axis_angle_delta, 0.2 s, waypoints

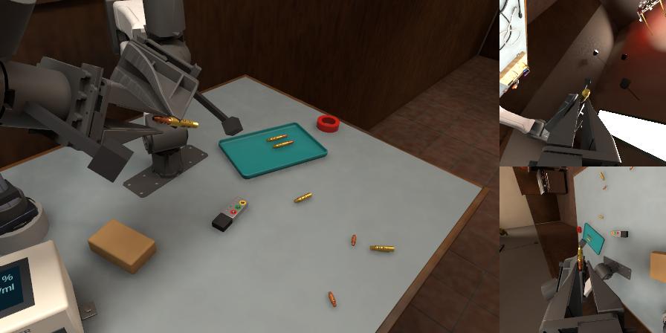R 290 108 306, 3 87 -49, 10 -49 -86, 17. L 286 142 294, 60 -79 14, 34 40 85, 9. Camera 584 -111 527, -46 64 -62, 79 62 5

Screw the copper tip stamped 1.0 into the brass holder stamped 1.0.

right position: -0.1 0.0 0.1; rotation: 0.17 0.87 -0.47 15.1; gripper: 0.3
left position: -0.1 -0.1 -0.1; rotation: 0.37 0.51 -0.78 0.4; gripper: 0.4
